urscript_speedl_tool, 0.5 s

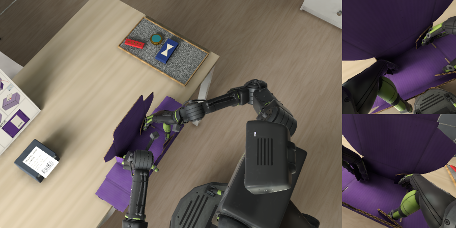R -1 1493 604, -24 91 -35, -85 -2 53, 85, tips 16 -4 125, 21 97 125, 4 97 125, -13 97 122, -28 96 107. L -51 1489 472, 38 93 -4, 81 -35 -46, 96, tips 16 16 121, 21 -104 125, 4 -106 123, -16 -104 121, -28 -101 104. Base. Camera 2306, 4 91 42, 100 -4 0

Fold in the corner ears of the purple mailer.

speedl(in_tool([-0.064, 0.005, -0.031, 0.00, 0.00, 0.00]), a=5) # right
rq_move(23) # right
set_thumb([0.000, 0.000, 0.000]) # right
set_index([0.000, 0.000, 0.000]) # right
set_middle([0.000, 0.000, 0.000]) # right
set_ring([0.000, 0.000, 0.000]) # right
set_little([0.000, 0.000, 0.000]) # right
speedl(in_tool([0.000, 0.000, 0.000, 0.00, 0.00, 0.00]), a=5) # left
rq_move(0) # left
set_thumb([0.000, 0.000, 0.000]) # left
set_index([0.000, 0.000, 0.000]) # left
set_middle([0.000, 0.000, 0.000]) # left
set_ring([0.000, 0.000, 0.000]) # left
set_little([0.000, 0.000, 0.000]) # left
set_base([0.000, 0.000, 0.000])
